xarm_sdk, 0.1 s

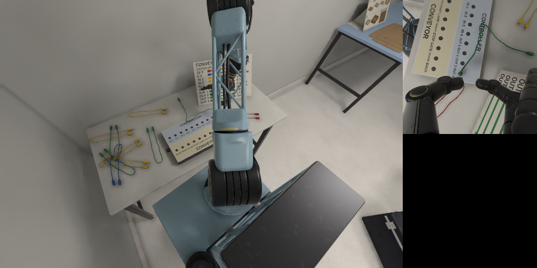R 546 -381 153, 2 43 -90, 100 2 4, 23, tips 0 -24 158, 30 123 159, 0 22 160, -30 125 157. Base. Head -37 58. Camera -5 161 969, 43 -32 -85, -60 -80 0
arm.set_servo_cartesian([546.1, -381.4, 153.1, 177.7, -25.7, 92.3])
arm.set_gripper_position(129)
arm.move_thumb(0.0, -24.5, 157.9)
arm.move_index(30.3, 122.9, 158.7)
arm.move_middle(0.0, 21.9, 159.9)
arm.move_ring(-30.3, 124.9, 156.8)
base.move(0.0, 0.0, 0.0)
head.move(-37.0, 57.8)

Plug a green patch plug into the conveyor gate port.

arm.set_servo_cartesian([569.5, -369.6, 155.3, 177.4, -16.9, 104.4])
arm.set_gripper_position(130)
arm.move_thumb(0.0, -24.4, 157.9)
arm.move_index(30.3, 125.6, 156.7)
arm.move_middle(0.0, 21.5, 159.7)
arm.move_ring(-30.3, 124.8, 157.2)
